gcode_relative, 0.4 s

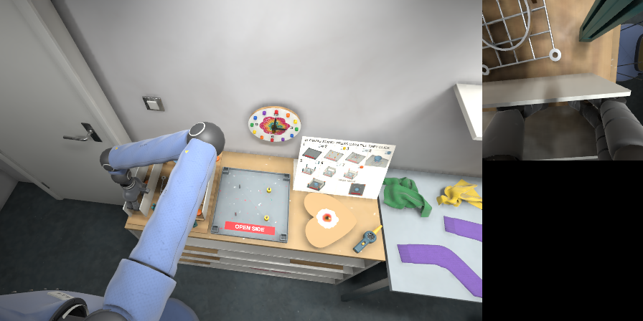R 621 45 50, -1 -2 -100, -99 16 0, 21, tips 0 -23 176, 15 20 178, -15 21 178. Base. Camera 131 -499 1312, 52 6 -85, 11 -99 0

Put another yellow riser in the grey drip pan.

G91 G1 X0.1 Y0.8 Z-13.8 A0.0 B0.0 C0.0 S9.4
M100 (thumb) 0.0 6.4 0.0
M100 (index) 0.0 -5.5 0.1
M100 (middle) 0.0 -5.7 0.0
